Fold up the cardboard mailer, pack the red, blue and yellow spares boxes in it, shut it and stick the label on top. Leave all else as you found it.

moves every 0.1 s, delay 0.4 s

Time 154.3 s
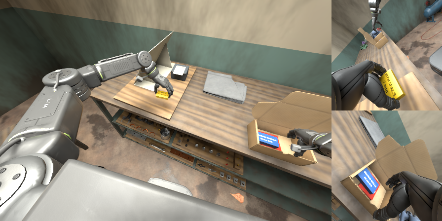C553 R625610292527596490536500593066t512500604i517579605m503579605r489579603l477580590e623552203 L492611362499600500403499525065t512499604i518422605m503421605r489423602l477427592e418561321 E515553

hold
hold
hold
R499495499e500499500 L499496499e501496500
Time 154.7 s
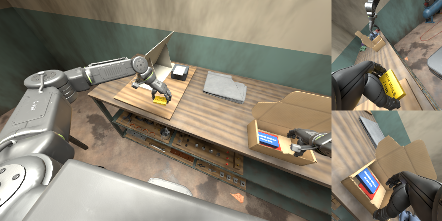C553 R625610293527596490536500593066t512500604i517579605m503579605r489579603l477580590e624552204 L490610353500600500403500525065t513499604i518422605m504421605r489423602l477426592e409560317 E515553

R499489499e500492501 L499489499e501490501
R499480499e500485500 L499480499e501483501
R499474499e500481500 L499474499e501479500
R499471499e500477500 L499471499e501475500
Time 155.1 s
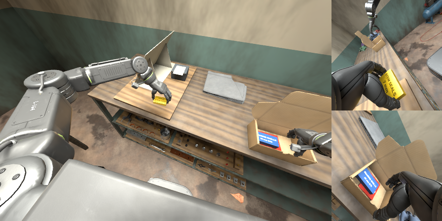C553 R625610293527596490536500593066t512500604i517579605m503579605r489579603l477580590e624552203 L490610353500600500403500525065t513499604i518422605m504421605r489423602l477426592e409560317 E515553

R500470499e500474501 L499470499e501473501
R500472499e500473501 L499472499e501474501
R499476499e500476501 L499476499e501476501
R499479499e500479501 L499479499e501479500
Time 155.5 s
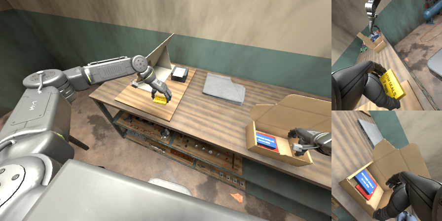C553 R625608293527596490536500593066t512500604i517579605m503579605r489579603l477580590e624553203 L490609353500600500403500525065t513499604i518422605m504421605r489423602l477426592e409560316 E515553

R499477499e500478501 L499477499e501478501
R499477499e500478501 L499477499e501478500
R499477499e501476502 L499477499e502477501
R499481499e501476503 L499482499e502478501
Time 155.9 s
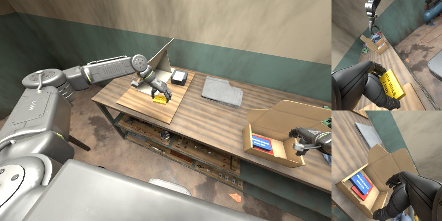C553 R625608292527596490536500593066t512500604i517579605m503579605r489579603l477580590e623553203 L490608353500600500403500525065t513499604i518422605m504421605r489423602l477426592e409560317 E515553

Re501483503 L500489499
hold
hold
hold
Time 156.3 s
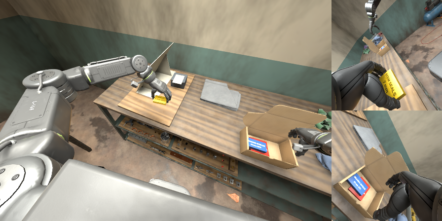C553 R625609292528596490536500593066t512500604i517579605m503579605r489579603l477580590e624552203 L490609353500600500403500525065t513499604i518422605m504421605r489423602l477426592e409560317 E515553

hold
hold
B500496499
B500489498
B499480497
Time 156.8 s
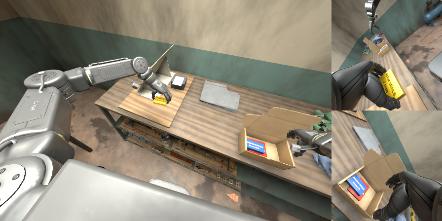C553 R625610292527596490536500593066t512500604i517579605m503579605r489579603l477580590e624552203 L490611352500600500403500526065t513499604i518422605m504421605r489423602l477426592e409560316 E515553

B499472496
B499465494
B499458493
B499452492
